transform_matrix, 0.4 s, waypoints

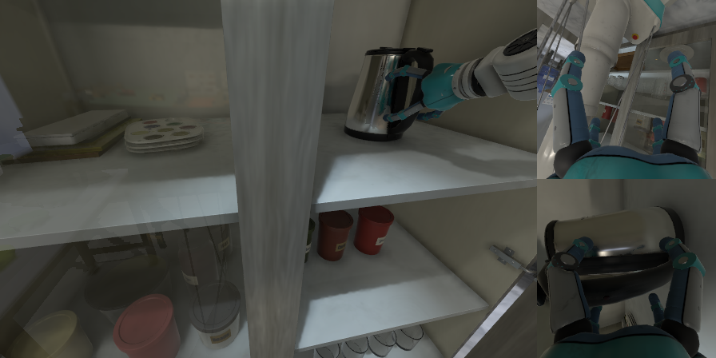R 389 -604 1233, 86 -40 -30, 10 73 -68, 110, tips 0 -62 123, 62 0 124, 0 61 123, -60 0 123. L 21 282 687, 24 -68 -69, 18 73 -66, 126, tips 0 73 123, 73 0 123, 0 -73 123, -73 0 123. Base. Head -35 28. Camera 150 -53 1293, 72 -51 -47, -57 -82 0
right matrix: -0.492 0.104 0.864 0.389 -0.553 0.729 -0.403 -0.604 -0.672 -0.677 -0.301 1.233; gripper: 0.110; thumb: 0.000 -0.062 0.123; index: 0.062 0.000 0.124; middle: 0.000 0.061 0.123; ring: -0.060 0.000 0.123
left matrix: -0.954 0.178 0.242 0.021 -0.035 0.732 -0.680 0.282 -0.298 -0.657 -0.692 0.687; gripper: 0.126; thumb: 0.000 0.073 0.123; index: 0.073 0.000 0.123; middle: 0.000 -0.073 0.123; ring: -0.073 0.000 0.123
base: 0.000 0.000 0.000
head: -0.611 0.489

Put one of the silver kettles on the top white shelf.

right matrix: -0.415 0.172 0.893 0.409 -0.587 0.700 -0.407 -0.616 -0.695 -0.693 -0.189 1.212; gripper: 0.102; thumb: 0.000 -0.059 0.123; index: 0.056 0.000 0.124; middle: 0.000 0.055 0.124; ring: -0.054 0.000 0.124
left matrix: -0.954 0.179 0.242 0.022 -0.035 0.732 -0.680 0.282 -0.298 -0.657 -0.692 0.687
